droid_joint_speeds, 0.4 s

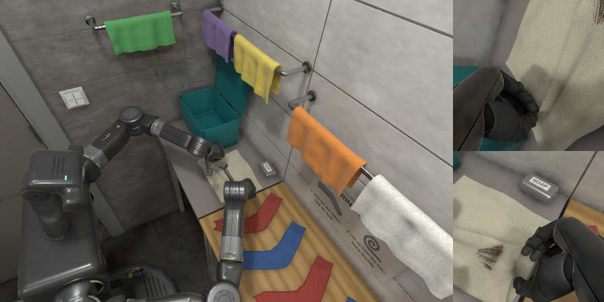R joints 89 18 -67 81 -114 71 -121, 607 38 888, -19 40 -90, 98 16 -13, 31, tips 15 24 124, 21 70 125, 4 70 125, -13 71 122, -28 73 109. L joints 108 39 -97 95 57 -89 44, 595 257 865, -13 48 -87, -99 2 15, 0, tips 15 -45 122, 21 -56 125, 5 -55 124, -13 -52 121, -28 -54 109. Torso joints 173. Base. Camera 310 -476 1755, 30 61 -73, 90 -44 0

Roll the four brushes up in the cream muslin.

[0.05, 0.07, 0.02, 0.06, -0.10, -0.05, 0.04, 0.63, 0.000, -0.007, 0.000, 0.000, 0.006, -0.001, 0.000, 0.005, 0.000, 0.000, 0.005, 0.000, 0.000, 0.005, 0.000, 0.00, 0.00, 0.00, 0.00, 0.00, 0.00, 0.00, 1.00, 0.000, 0.000, 0.000, 0.000, 0.000, 0.000, 0.000, 0.000, 0.000, 0.000, 0.000, 0.000, 0.000, 0.000, 0.000, 0.000, 0.000, 0.000, 0.000]
